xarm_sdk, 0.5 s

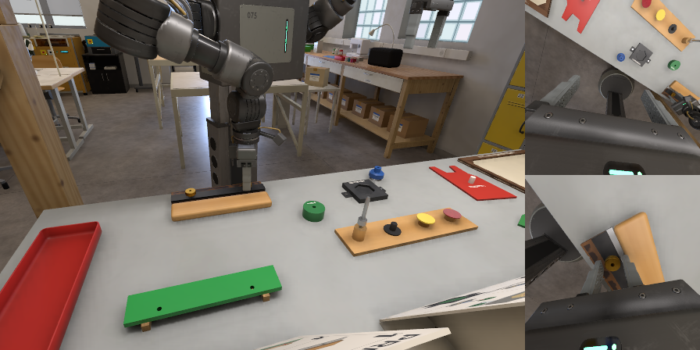R 399 -252 41, 0 0 -100, 84 -54 0, 34. L 546 185 385, 0 0 -100, 0 -100 0, 110. Camera 930 -590 414, -70 52 -49, 58 81 3
right.set_servo_cartesian([399.0, -252.4, 40.7, 179.9, -0.1, 57.5])
right.set_gripper_position(265)
left.set_servo_cartesian([545.6, 185.0, 385.1, -180.0, 0.0, 0.0])
left.set_gripper_position(850)

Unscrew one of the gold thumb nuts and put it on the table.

right.set_servo_cartesian([398.4, -252.7, 40.5, 179.9, -0.1, 44.2])
right.set_gripper_position(2)
left.set_servo_cartesian([545.6, 184.8, 385.1, -180.0, 0.0, 0.1])
